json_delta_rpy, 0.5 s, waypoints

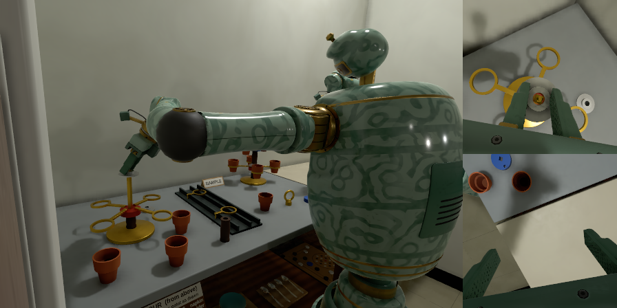R 453 -298 317, 1 0 -100, 100 0 1, 110. L 418 599 207, 34 46 -82, 81 -58 2, 27. Base. Camera -361 701 408, 85 -49 -20, -49 -87 4

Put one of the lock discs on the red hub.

{"right": {"position": {"x": -0.3, "y": -0.4, "z": 0.6}, "rotation": {"roll": 0.2, "pitch": 0.2, "yaw": 0.0}}, "left": {"position": {"x": 0.0, "y": 0.0, "z": -75.0}, "rotation": {"roll": 0.1, "pitch": -0.3, "yaw": 0.0}, "grip": 0.16}}
